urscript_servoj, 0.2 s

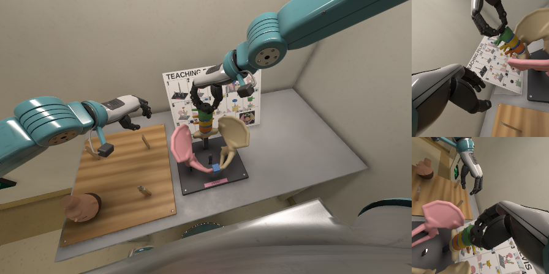R joints 145 33 -145 120 95 -15 29, 464 -104 264, 3 4 -100, 64 77 5, 24, tips 15 27 124, 24 66 125, 6 66 125. L joints 67 49 -65 125 42 -56 29, 499 100 220, 31 -11 -95, -66 69 -29, 32, tips 15 -23 125, 23 -70 126, 7 -70 125. Torso joints 294. Base. Head -15 55. Camera 142 -18 577, 55 -15 -82, -26 -97 0
servoj([2.5306, 0.5692, -2.5266, 2.1024, 1.6508, -0.2605, 0.5129]) # right
rq_move(190) # right
set_thumb([0.015, 0.027, 0.124]) # right
set_index([0.024, 0.066, 0.125]) # right
set_middle([0.006, 0.066, 0.125]) # right
servoj([1.1628, 0.8584, -1.1377, 2.1816, 0.7377, -0.9723, 0.5050]) # left
rq_move(171) # left
set_thumb([0.015, -0.023, 0.125]) # left
set_index([0.023, -0.070, 0.126]) # left
set_middle([0.007, -0.070, 0.125]) # left
set_torso([0.294])
set_base([0.000, 0.000, 0.0000])
set_head([-0.2605, 0.9615])

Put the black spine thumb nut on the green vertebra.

servoj([2.5291, 0.5613, -2.5006, 2.1547, 1.2723, -0.3555, 1.0330]) # right
rq_move(230) # right
set_thumb([0.017, 0.040, 0.121]) # right
set_index([0.023, 0.060, 0.123]) # right
set_middle([0.006, 0.061, 0.123]) # right
servoj([1.1620, 0.8590, -1.1377, 2.1821, 0.7374, -0.9714, 0.5051]) # left
set_index([0.024, -0.070, 0.126]) # left
set_middle([0.007, -0.071, 0.125]) # left
